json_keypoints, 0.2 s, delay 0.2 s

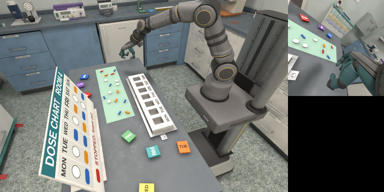R 448 -344 81, -1 1 -100, 88 -48 -1, 16, tips 13 18 90, 14 58 92, 6 37 62. Base. Camera 607 486 536, -22 -71 -67, -95 31 -2
{"arm": {"points": [448.9, -344.8, 201.0, 432.0, -335.4, 81.2, 463.9, -352.9, 80.8], "thumb": [13.5, 18.5, 90.4], "index": [14.1, 58.2, 91.5], "middle": [5.7, 36.7, 62.0]}, "base": [0.0, 0.0, 0.000]}

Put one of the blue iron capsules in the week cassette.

{"arm": {"points": [531.8, -366.1, 166.2, 516.5, -355.8, 46.2, 546.4, -376.9, 46.2], "thumb": [14.1, 18.9, 90.6], "index": [14.0, 59.8, 91.8], "middle": [4.8, 36.7, 62.0]}, "base": [0.1, -0.2, -0.001]}
